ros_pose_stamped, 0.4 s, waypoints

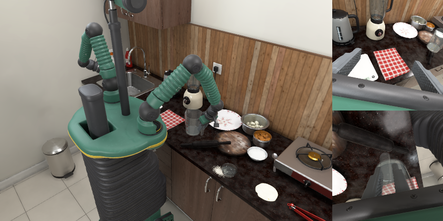R 429 -236 1052, 4 42 -91, -99 11 0, 22. L 223 381 1261, 77 -40 -50, -47 -88 -1, 110. Base. Camera -500 -1054 2016, 51 65 -56, 78 -63 -2
right_pose: {position: {x: 0.4288, y: -0.2360, z: 1.0522}, orientation: {x: -0.651, y: 0.727, z: 0.147, w: 0.161}}
right_gripper: {position: 0.0218}
left_pose: {position: {x: 0.2230, y: 0.3815, z: 1.2611}, orientation: {x: 0.838, y: -0.211, z: 0.488, w: 0.118}}
left_gripper: {position: 0.1100}
base: {forward: 0.0000, left: 0.0000, turn_left: 0.000}

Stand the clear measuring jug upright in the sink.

right_pose: {position: {x: 0.4288, y: -0.2295, z: 1.0543}, orientation: {x: -0.651, y: 0.727, z: 0.147, w: 0.162}}
right_gripper: {position: 0.0001}
left_pose: {position: {x: 0.2232, y: 0.3888, z: 1.2587}, orientation: {x: 0.838, y: -0.210, z: 0.489, w: 0.122}}
base: {forward: -0.0052, left: 0.0765, turn_left: 0.000}
